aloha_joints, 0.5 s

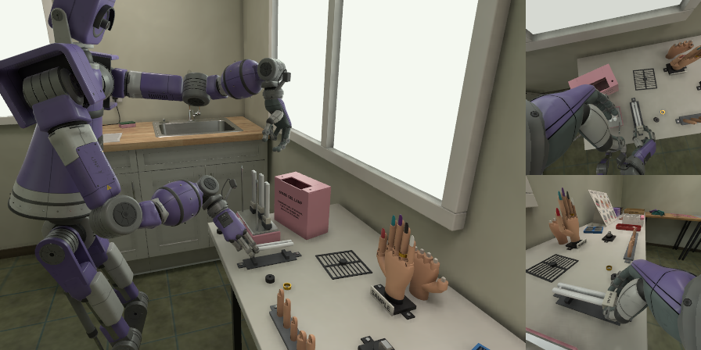R joints 29 18 -48 92 -21 -92 136, 466 -155 54, 50 9 -86, 17 -99 0, 27, tips 16 27 124, 23 68 125, 6 69 124, -10 43 56. L joints 92 3 -58 51 68 -99 75, 547 -45 344, -47 -47 -75, -69 -32 64, 42, tips 15 -18 124, 24 -75 125, 6 -75 125, -10 -41 66. Torso joints 525. Base. Camera 348 -1075 607, 16 93 -33, 99 -16 0
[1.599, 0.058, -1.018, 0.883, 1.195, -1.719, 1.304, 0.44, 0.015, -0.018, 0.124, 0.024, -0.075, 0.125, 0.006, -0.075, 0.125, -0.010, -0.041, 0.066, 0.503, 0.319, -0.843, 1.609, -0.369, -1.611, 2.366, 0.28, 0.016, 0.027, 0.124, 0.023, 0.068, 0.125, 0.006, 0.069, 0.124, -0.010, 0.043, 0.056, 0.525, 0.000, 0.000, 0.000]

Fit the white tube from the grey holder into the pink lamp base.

[1.603, 0.058, -1.017, 0.883, 1.195, -1.721, 1.304, 0.44, 0.015, -0.019, 0.124, 0.024, -0.076, 0.125, 0.006, -0.076, 0.125, -0.010, -0.040, 0.065, 0.356, 0.484, -0.922, 1.980, -0.647, -1.491, 2.611, 0.13, 0.018, 0.043, 0.120, 0.023, 0.058, 0.123, 0.006, 0.065, 0.123, -0.010, 0.043, 0.056, 0.524, 0.000, 0.000, 0.000]
